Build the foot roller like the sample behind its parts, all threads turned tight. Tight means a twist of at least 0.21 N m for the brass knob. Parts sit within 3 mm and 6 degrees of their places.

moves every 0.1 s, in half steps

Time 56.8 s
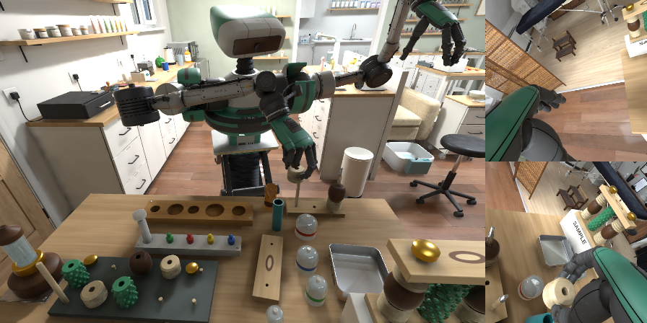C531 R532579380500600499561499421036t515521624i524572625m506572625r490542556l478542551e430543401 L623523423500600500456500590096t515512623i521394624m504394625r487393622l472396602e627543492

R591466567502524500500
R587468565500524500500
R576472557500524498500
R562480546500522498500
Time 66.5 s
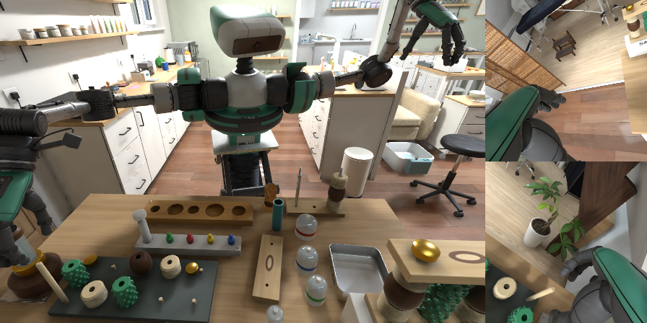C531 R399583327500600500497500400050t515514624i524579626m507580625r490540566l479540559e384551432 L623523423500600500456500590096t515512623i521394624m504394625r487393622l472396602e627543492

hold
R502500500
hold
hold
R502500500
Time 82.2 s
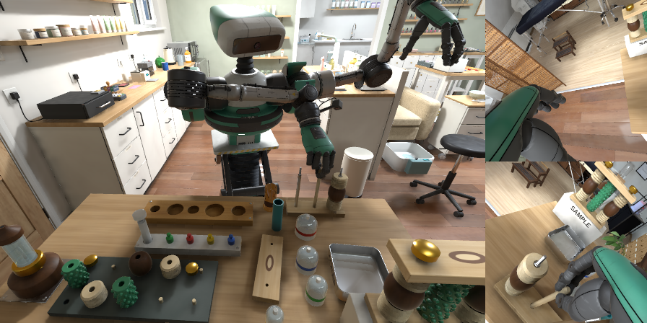C531 R552594394502600496523496403001t515538624i523553625m507555625r490543556l478541551e463534403 L623523424500600500456500590096t515512623i521394624m504394625r487393622l472396602e627542492

R500496500
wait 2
Rt500506498m500497499
Rt500502500i500499500m500499500
Rt500499500i500501500m500501500
R500498500t500499500i500501500m500501500
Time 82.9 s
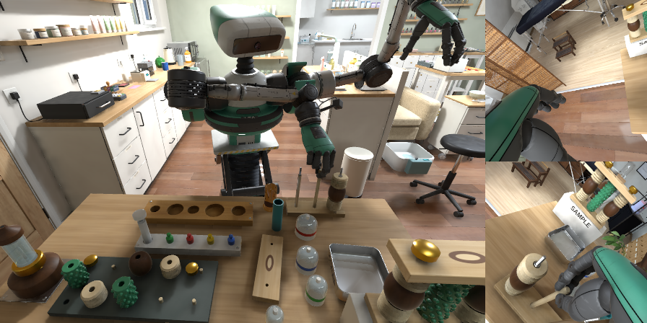C531 R552593394502600497523496403002t515537624i524553625m507555625r490543556l478541551e463534403 L623523423500600500456500590096t515512623i521394624m504394625r487393622l472396602e627542492

Rt500498500i500502500m500502500
Rt500498500i500502500m500503500
Rt500494500i500507500m500507500r500499501l500499501
Rt500493500i500510500m500508500r500500503l501497503
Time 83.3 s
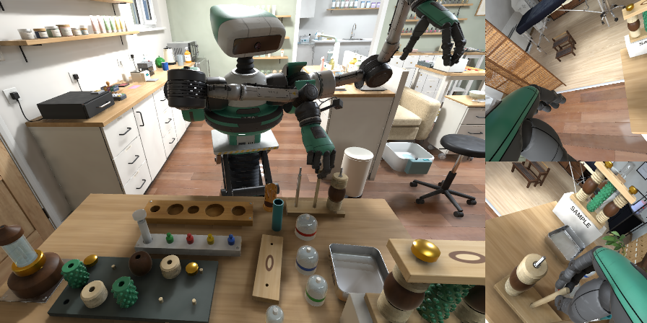C531 R552593394502600497523496403009t515534624i524557625m507559625r490543556l478541551e463534403 L623523423500600500456500590096t515512623i521394624m504394625r487393622l472396602e627542492

Rr500499504l500498505
Rr500497505
Rr500498505l500500502
Rr500499504l501500502
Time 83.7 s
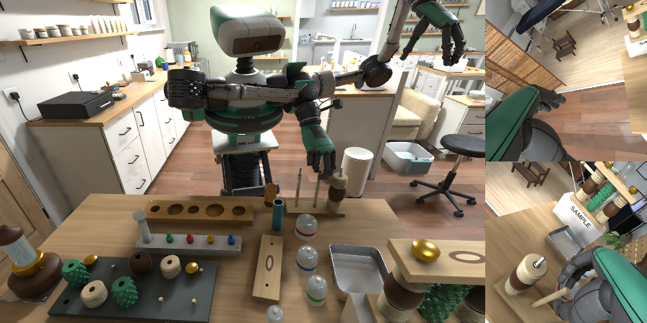C531 R552593394502600497523496403022t515529624i524565625m507565625r490540562l478539556e463534403 L623523423500600500456500590096t515512623i521394624m504394625r487393622l472396602e627542492

Rr500501503
Rr500500502l501500502
R500498500r500500502l500500502
hold
R500494500l500500501
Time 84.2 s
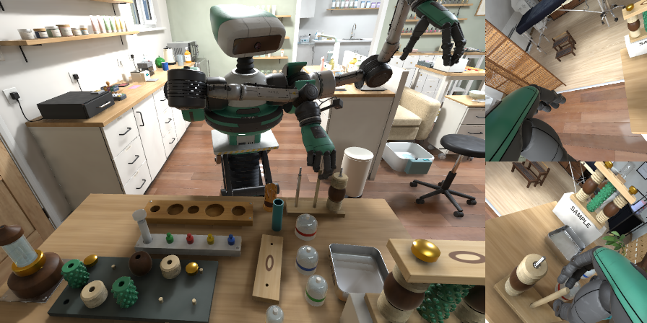C531 R552593394502600497523496403022t515528624i524565625m507565625r490541566l479539559e463534403 L623523423500600500456500590096t515512623i521394624m504394625r487393622l472396602e627542492

R498480500
R498462500e495478507
R498450500494500497500
R498446502489500493500
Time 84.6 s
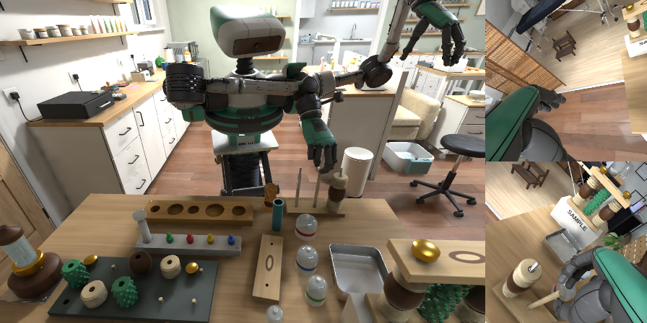C531 R551587394503600495523495403022t515528624i524565625m507565625r490541566l479539559e462531404 L623523423500600500456500590096t515512623i521394624m504394625r487393622l472396602e627543492

R496458502480500488500
R492478503474500485500
R492490503474500485500
R495494505476498487500
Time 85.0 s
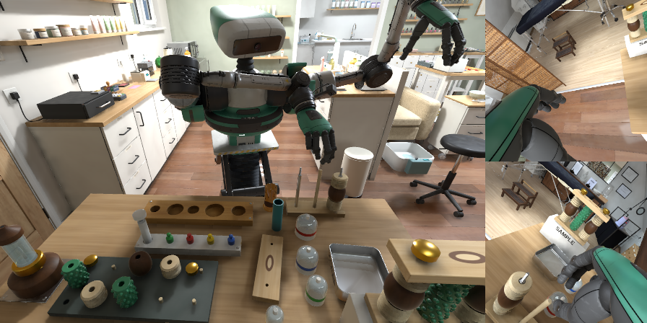C531 R551581394511597480521478405022t515528624i524565625m507565625r490541566l479539559e459527405 L623523424500600500456500590096t515512623i521394624m504394625r487393622l472396602e627543492

R498494502483500490500
R498496502487500494500
R498498500494500497500
hold
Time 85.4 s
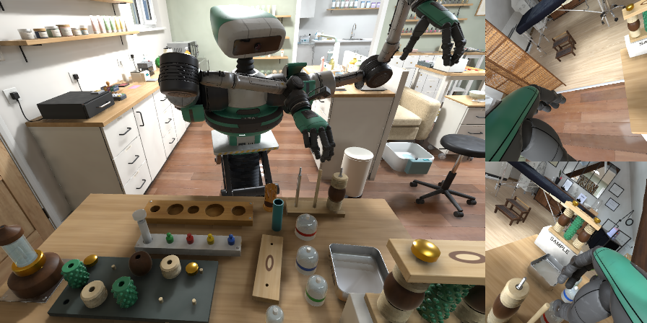C531 R551580394516594470520467408022t515528624i524565625m507565625r490541566l479539559e459526405 L623523423500600500456500590096t515512623i521394624m504394625r487393622l472396602e627543492

hold
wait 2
Rt501500500i500501500
Rt515505500i501511502m500505502r500499501
Rt539523492i503540497m500528505r500500517l501498505
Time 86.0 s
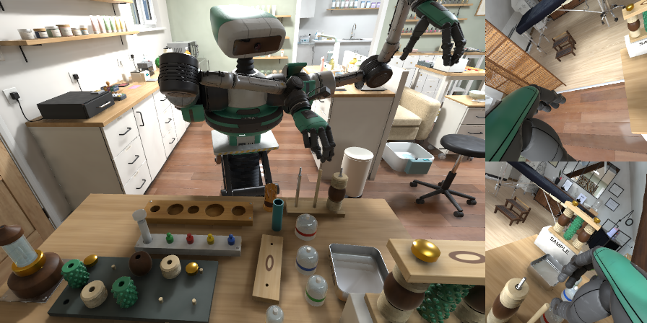C531 R550580394516594470520467408025t524531625i524573627m507569627r490540567l479539559e458526405 L623523423500600500456500590096t515512623i521394624m504394625r487393622l472396602e627543492

Rt549541477i503557487m499561496r496526548l497507529
Rt535554462i501561472m498571481r492578546l487542544
Rt503556456i499534480m498557472r493597515l477575525
Rt488538470i499515488r497576483l484571499
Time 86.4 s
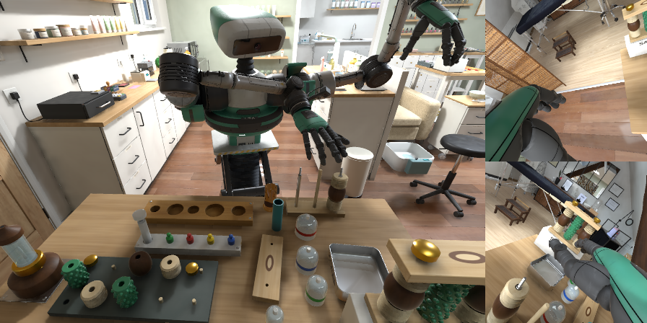C531 R550580394516594470520467408034t567594581i526637603m505648608r482624614l460594603e458526405 L623523423500600500456500590096t515512623i521394624m504394625r487393622l472396602e627543492

Rt490516487i500506494m499506494r501524488l493536489
Rt499499502i497494506m499492507r500504497l499511492
Rt498485510i491463523m499453522r501475514l500496503
Rt489472513i491429527m500411504r503432510l508462512
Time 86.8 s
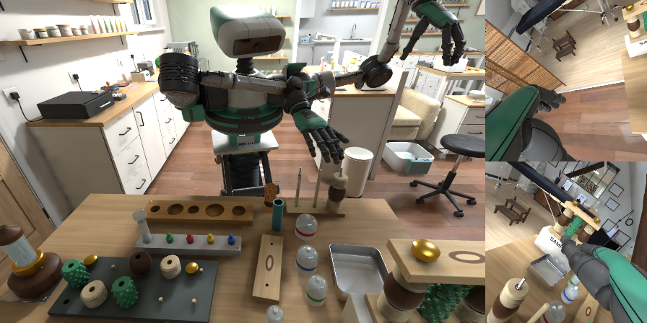C531 R550580394516594470520467408010t557594583i519617618m504620623r484622614l459612595e458526405 L623523423500600500456500590096t515512623i521394624m504394625r487393622l472396602e627543492

Rt476460507i496420513m502408465r506409475l517429493
Rt469457496i499448501m502444451r506433450l517435466
Rt476469493i501478497m502483467r503473456l505464460
Rt487484495i500495499
